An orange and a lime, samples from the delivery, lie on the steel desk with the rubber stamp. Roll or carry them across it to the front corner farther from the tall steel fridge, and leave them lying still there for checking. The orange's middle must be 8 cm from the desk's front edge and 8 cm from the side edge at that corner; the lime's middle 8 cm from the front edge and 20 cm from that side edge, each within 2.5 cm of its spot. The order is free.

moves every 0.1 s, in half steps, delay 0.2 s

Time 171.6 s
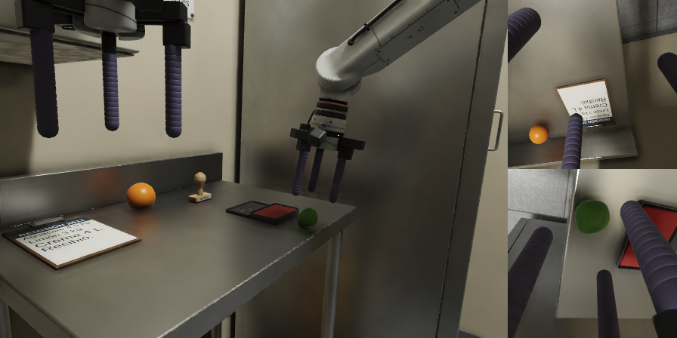C511 R532544418486599500410487457072e610431367 L462508339500600500443500418116e536435274

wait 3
R502496498
hold
hold
R502500498
R500510498
R498524498
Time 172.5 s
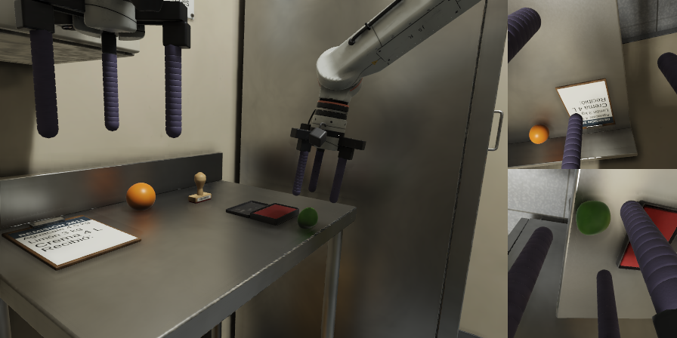C511 R532544418486599500411487457072e610431367 L462508339500600500443500418116e536435274

R494540498
R494550498
R494546498
R496536498
R498526498
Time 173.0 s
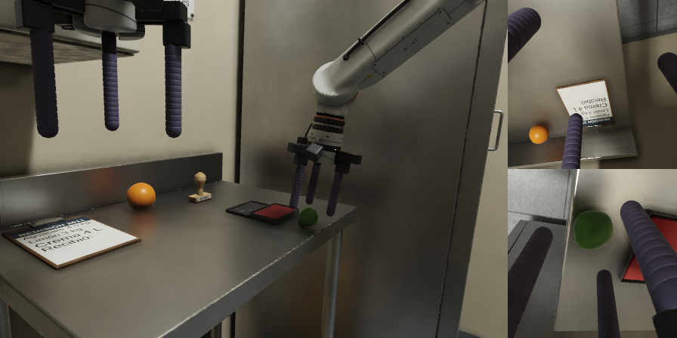C511 R530554418486599499411487457072e604434371 L462508339500600500443500418116e536435274

R500518498
R500508500
hold
hold
R502498498500500500463
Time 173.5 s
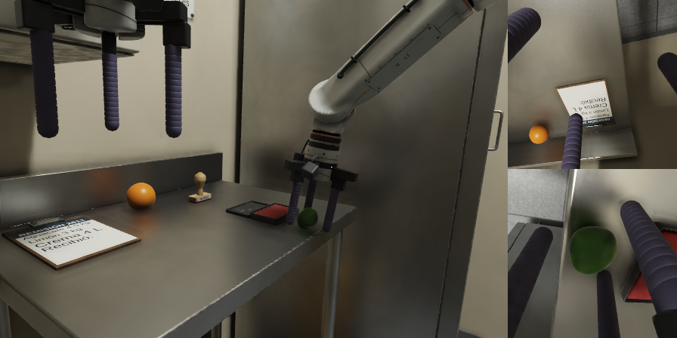C511 R529559418486599500411487457072e602436372 L462508339500600500443500418116e536435274

hold
hold
R502498500
hold
hold
hold
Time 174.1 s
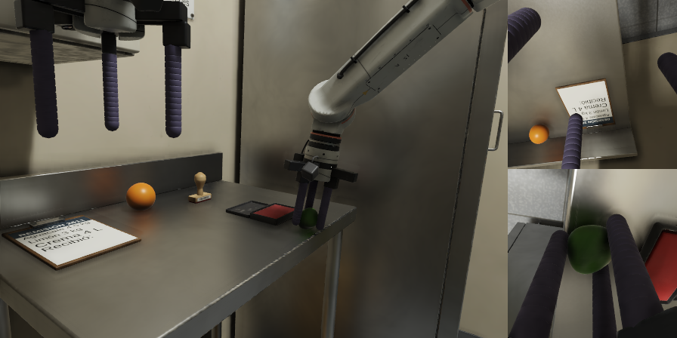C511 R529559418486599499411487457041e602436372 L462508339500600500443500418116e536435274

R502498498500500500493
R502498498500500500504
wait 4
R502484498
R500468496
R491452489
R483444481
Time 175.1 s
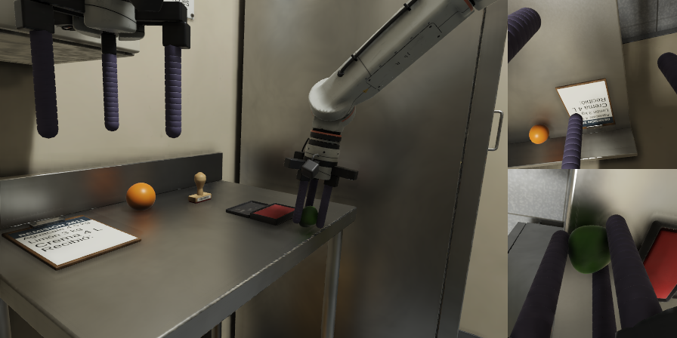C511 R529556417486599499411487457040e603435371 L462508339500600500443500418116e536435274

R481456481
R483472483
R491488489
R500496496
hold
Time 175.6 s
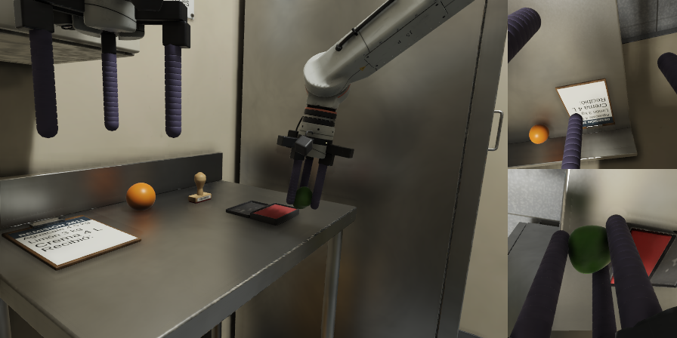C511 R525547413486599500411488457040e604433366 L462508339500600500443500418116e536435274

hold
R489498487500496500500
R474498472500492500500
R454498453500486500500
R439498438500478502500
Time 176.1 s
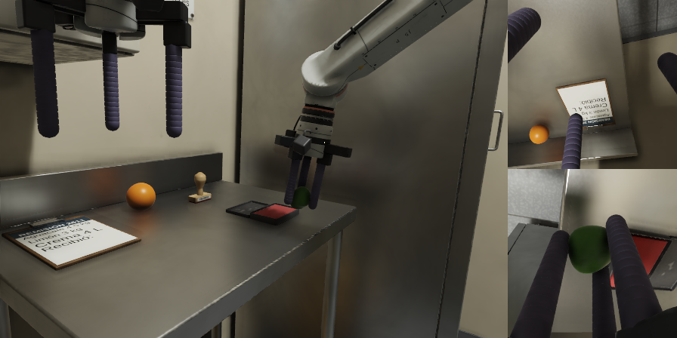C511 R522547411487599499412487454040e603433366 L462508339500600500443500418116e536435274

R433498431500472502500
R428498427500468500500
R428498427498466500500
R431500429498466502500
R429500429500466502500
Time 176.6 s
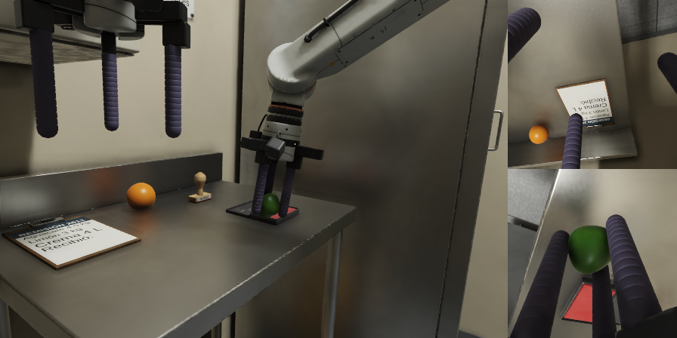C511 R503547392488599495427488432040e593438363 L462508339500600500443500418116e536435274

R429504429500468502500
R433514431498476502500
R439526436498482502500e448546508
R457538455e455542509
R476544476e467534512
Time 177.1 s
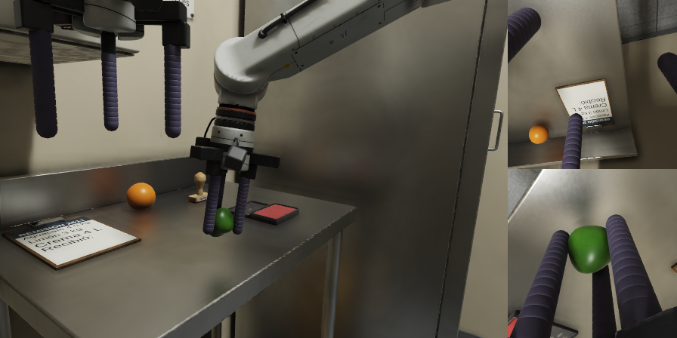C511 R484551373489599492447487416040e580448362 L462509339500600500443500418116e536435274

R491536491500500502500e479524520
R502526498500500500530e488518521
R504512500
hold
hold
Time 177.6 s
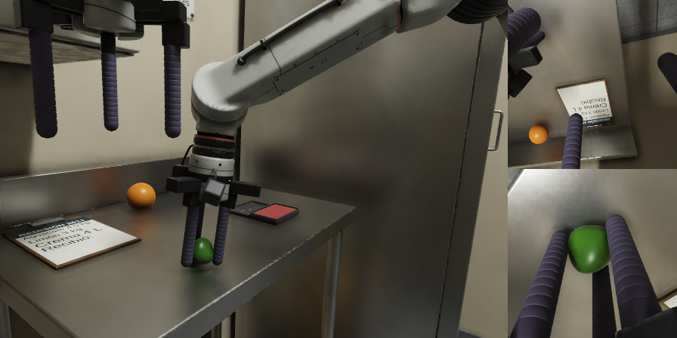C511 R480560369489599492448487415057e575453365 L462508339500600500443500418116e536435274

hold
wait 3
R504498502
hold
R504498502
hold
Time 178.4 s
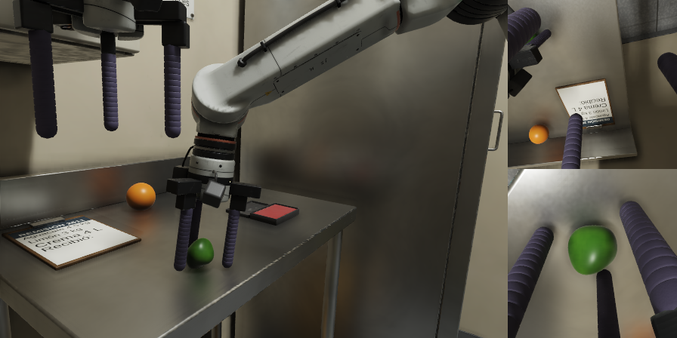C511 R480560370489599492448487415070e576453365 L462508339500600500443500418116e536435274

hold
hold
R504486502 L505488488
R506468502 L508478471
R508444503 L513464453
R507428510502500502503 L516456441
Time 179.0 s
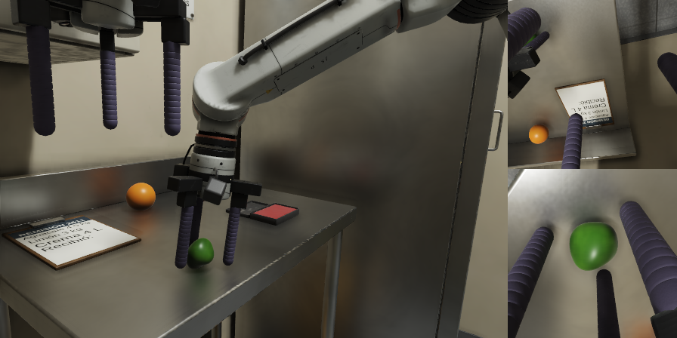C511 R481557370489599492448487415070e577451365 L462506336500600500443500418116e538433272

R494424533506496506500 L512462449
R480434558511490507506 L509474465
R465462575515486511500 L503488486
R456492581519482517503
R456504577523480518500 L502500502
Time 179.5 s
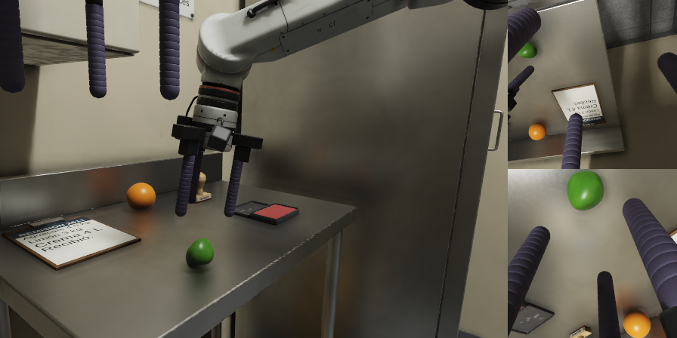C511 R477540381484599498454491411076e581448367 L465498325500600500443500418116e542430263

R459504569525480518503
R463502563526480520500
R462502561524480520503
R463504563524480520500
R463504563526480520500
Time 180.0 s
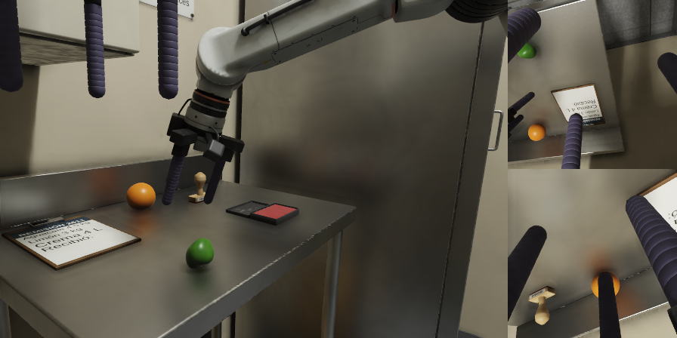C511 R465541400466593514473505404085e578452371 L465498325500600500443500418116e542430263

R462504561526480520500 L502498500
R461504563524480520500
R459502567524478520500
R457502571523480518503
R453504576523482518500
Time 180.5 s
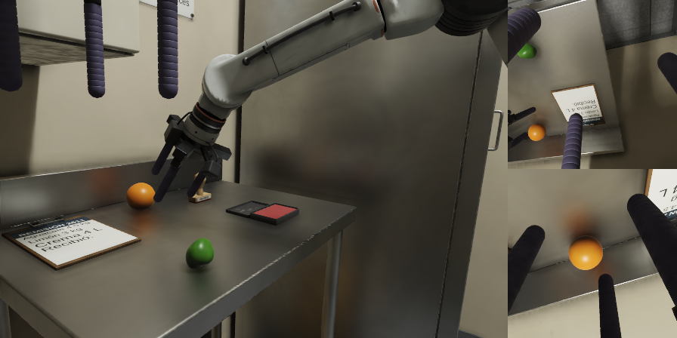C511 R453542418447581525490523403085e576456377 L464498325500600500443500418116e542430263

R452504578519484517500
R462504561511490511500
R479502542
R491500519
hold
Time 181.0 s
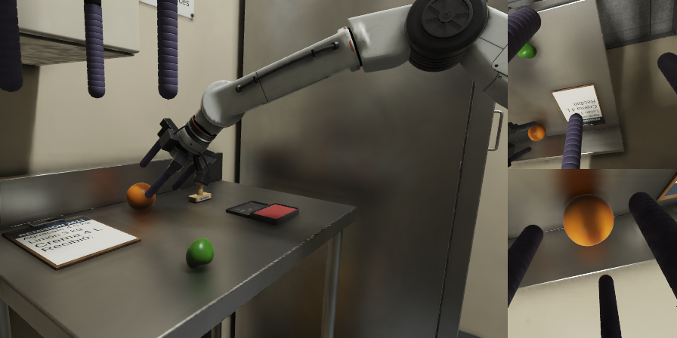C511 R442544436436571528498535406088e572468387 L464499325500600500443500418116e542430263

hold
hold
hold
hold
R502498498 L504498500
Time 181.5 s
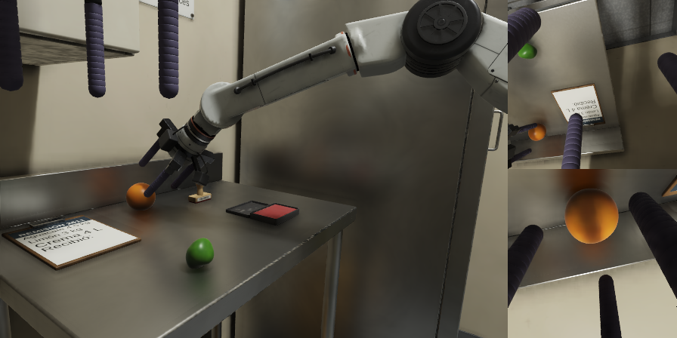C511 R441544437435571529497535406088e572468387 L464499325500600500443500418116e542430263

L504496500
R502498498 L504496500
hold
hold
hold
R494506502
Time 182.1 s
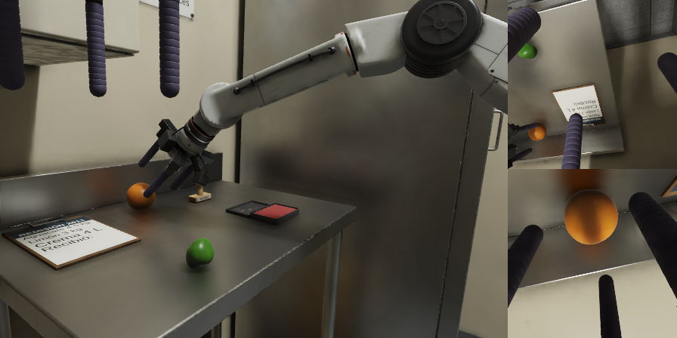C511 R441544436435571529497535406088e572469387 L465498325500600500443500418116e542430263

R484516507
R475530514
R467538516
R469536514
R477526512
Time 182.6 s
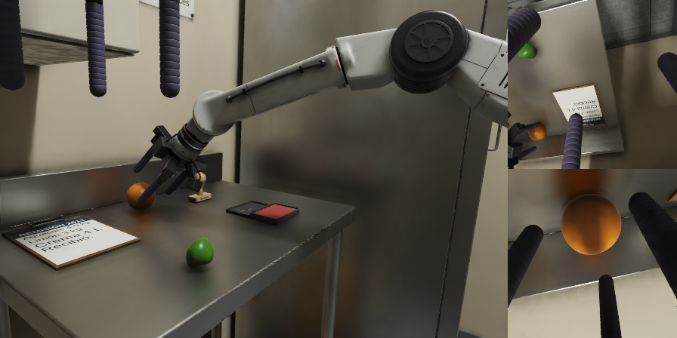C511 R435550439436571528497535406088e567479389 L465498325500600500443500418116e542430263

R484516507
R490510505
R496504502
hold
hold
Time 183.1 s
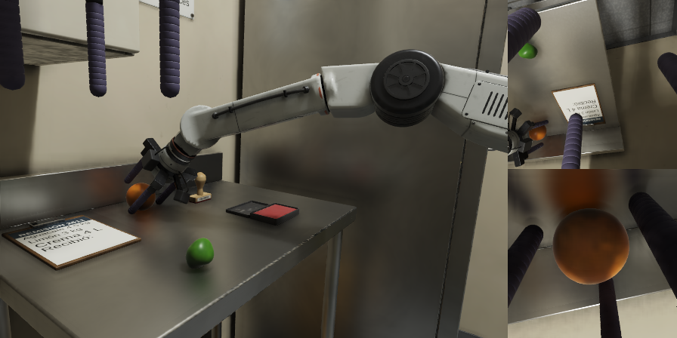C511 R430556441436571528497535406088e563490390 L465498325500600500443500418116e542430263

R504498498502500500468
hold
hold
R504496500
hold
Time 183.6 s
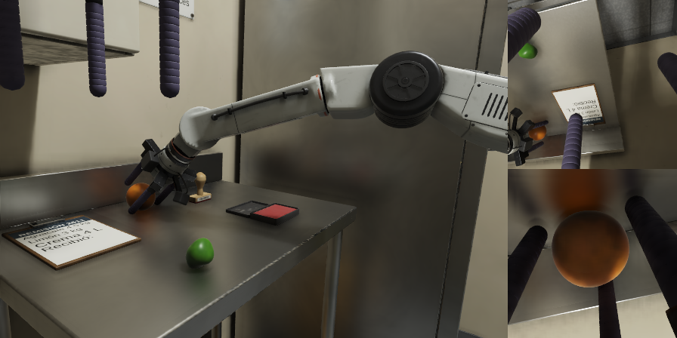C511 R430556441436571529497536407065e562490389 L465498325500600500443500418116e542430263

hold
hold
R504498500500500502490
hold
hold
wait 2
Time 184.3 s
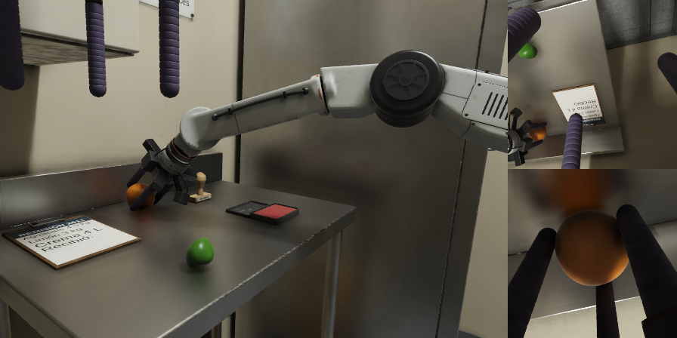C511 R430556441435570529497536407063e563489390 L465498325500600500443500418116e542430263

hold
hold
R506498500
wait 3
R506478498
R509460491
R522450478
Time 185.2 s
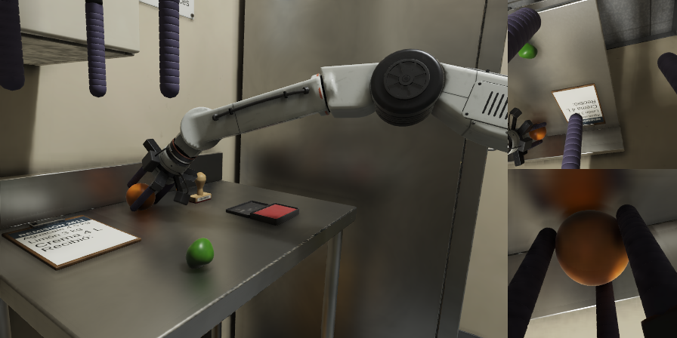C511 R431555441435571529497536407063e563488390 L465498325500600500443500418116e542430263

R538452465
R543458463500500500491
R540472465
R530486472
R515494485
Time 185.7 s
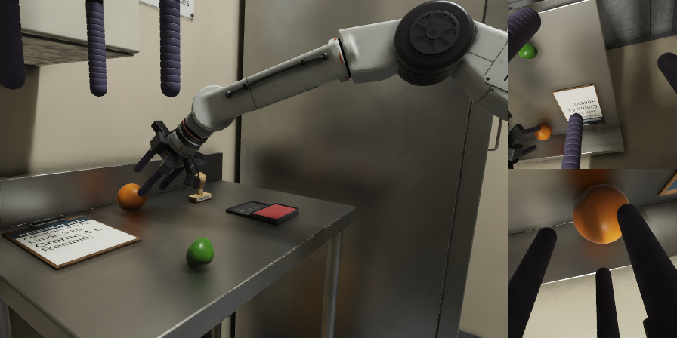C511 R439544434435570529497536407064e570469385 L465498325500600500443500418116e542430263

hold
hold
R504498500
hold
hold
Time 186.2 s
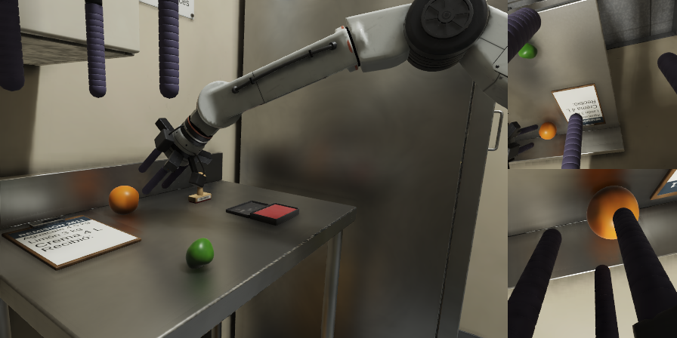C511 R441543432435570529497536407056e571466384 L465498325500600500443500418116e542430263

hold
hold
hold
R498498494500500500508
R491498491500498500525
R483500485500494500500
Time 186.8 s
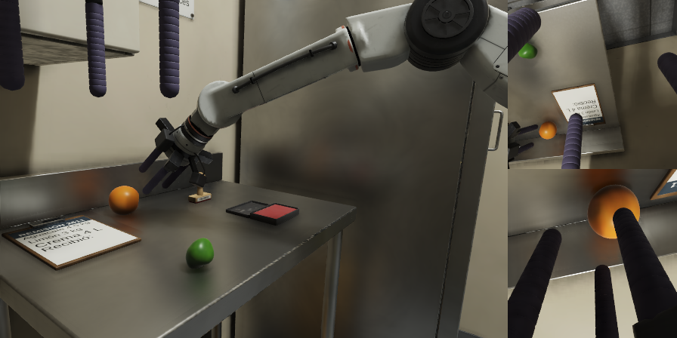C511 R441543432435570529497536407056e571467383 L465498325500600500443500418116e542430263

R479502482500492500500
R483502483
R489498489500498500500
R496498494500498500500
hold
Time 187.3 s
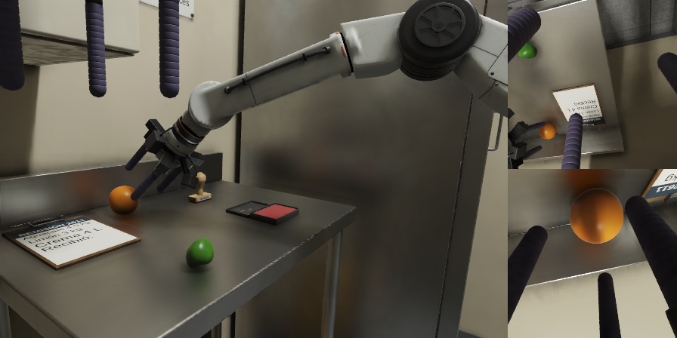C511 R436544428434571526501536407081e568471384 L465498325500600500443500418116e542430263

hold
hold
R494506502
R484518505
R473532510
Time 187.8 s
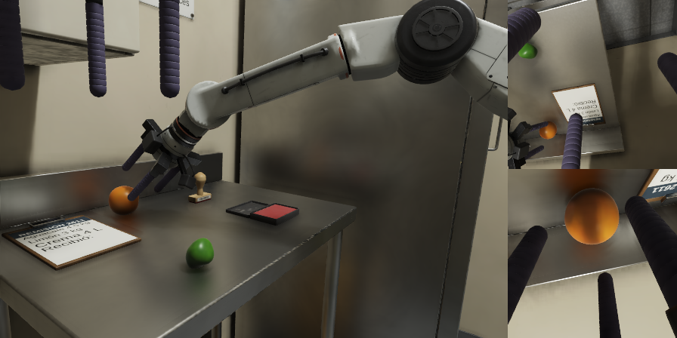C511 R435544428434571526502536407081e568472384 L465498325500600500443500418116e542430263

R465538515
R467536514
R475528512500500502500
R482518507
R490512505
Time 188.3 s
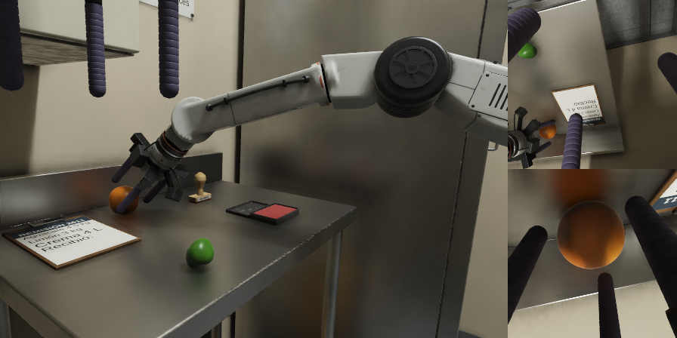C511 R426554431435571525502535406081e560491386 L464498325500600500443500418116e542430263

R498506502
hold
hold
R504496498500500500475
hold
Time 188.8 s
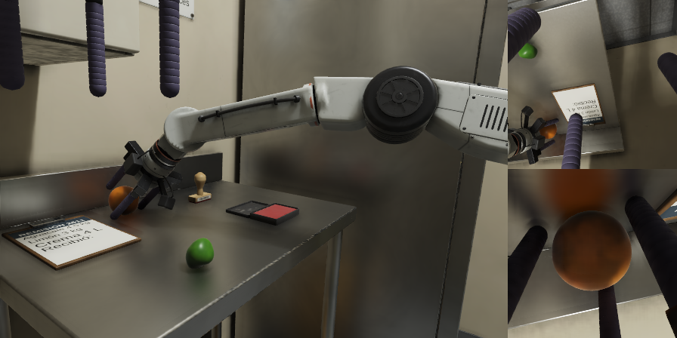C511 R423556432434571525502535406081e559496385 L465498325500600500443500418116e542430263

hold
hold
hold
hold
hold
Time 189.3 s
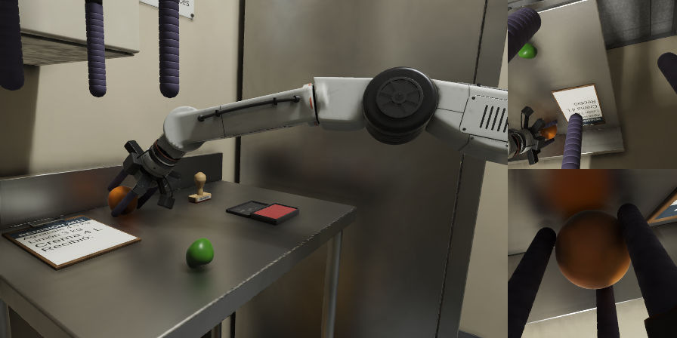C511 R423556432434571526502535406065e558496385 L465498325500600500443500418116e542430263

hold
R506498498
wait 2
R506486498
R510474495
R517456489
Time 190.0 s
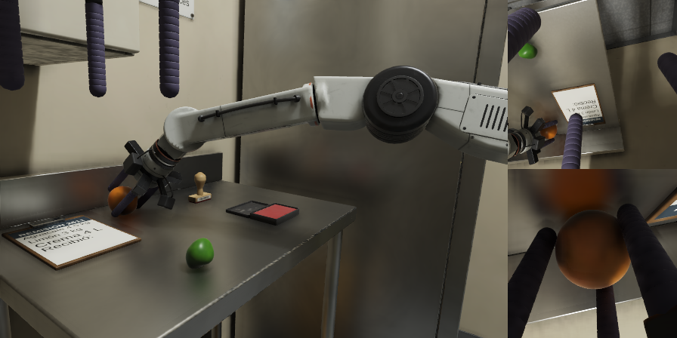C511 R423556432434571525502535406065e559496385 L465498325500600500443500418116e542430263

R530448478
R542452469
R547466462
R538480469
R527488480
